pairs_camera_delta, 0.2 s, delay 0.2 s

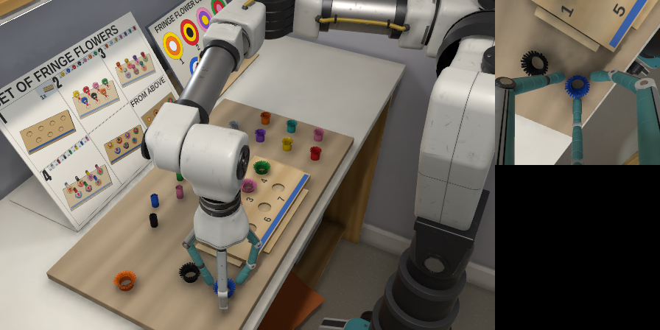R -39 208 855, 0 75 66, 88 31 -36, 45, tips 0 -29 199, 25 15 200, -25 14 200. Base. Camera 756, 0 -75 -66

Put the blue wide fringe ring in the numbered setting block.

position x=+0 y=+3 z=+2 rotation rx=+0.0 ry=-0.1 rz=+0.1 grip=-7 thumb thumb_x=+0 thumb_y=+4 thumb_z=+0 index index_x=-5 index_y=-3 index_z=+0 middle middle_x=+5 middle_y=-2 middle_z=+0
